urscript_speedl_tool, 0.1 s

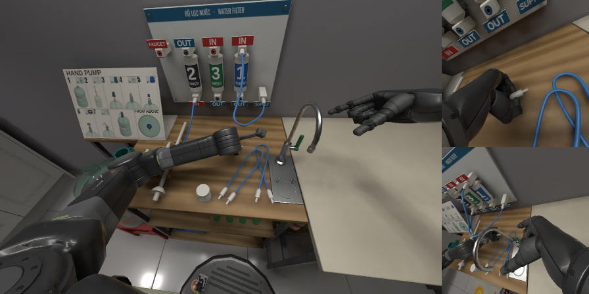R 280 236 277, -86 52 -3, 14 28 95, 72, tips 15 -12 123, 15 106 124, 6 44 74, -10 40 66, -21 39 60. L 33 480 407, 17 98 11, 15 8 -99, 4, tips 17 -32 107, 18 -59 108, 6 -43 74, -10 -40 66, -22 -39 59. Base. Head 18 39. Camera 481, -4 75 66, 100 6 0

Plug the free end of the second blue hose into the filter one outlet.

speedl(in_tool([0.000, 0.000, 0.000, 0.00, 0.00, 0.00]), a=5) # right
rq_move(65) # right
set_thumb([0.000, 0.000, 0.000]) # right
set_index([0.000, 0.000, 0.000]) # right
set_middle([0.000, 0.000, 0.000]) # right
set_ring([0.000, 0.000, 0.000]) # right
set_little([0.000, 0.000, 0.000]) # right
speedl(in_tool([-0.003, 0.006, -0.003, 0.00, 0.00, 0.00]), a=5) # left
rq_move(255) # left
set_thumb([0.002, -0.033, -0.014]) # left
set_index([0.010, 0.031, -0.013]) # left
set_middle([0.000, 0.000, 0.000]) # left
set_ring([0.000, 0.000, 0.000]) # left
set_little([0.000, 0.000, 0.000]) # left
set_base([0.000, 0.000, 0.00])
set_head([0.00, 0.00])
